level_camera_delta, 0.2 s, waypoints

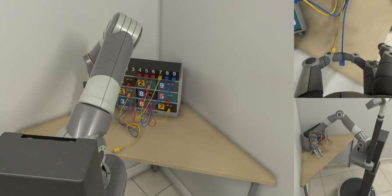R -252 863 1096, -6 100 0, -29 -1 -96, 0, tips 0 -13 158, 30 106 170, 0 7 160, -30 107 170. Base. Camera 955, 0 59 81, 100 1 0

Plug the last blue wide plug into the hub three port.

R517455500500521498500t500508496i500498501m500487492r500497502 B500500500
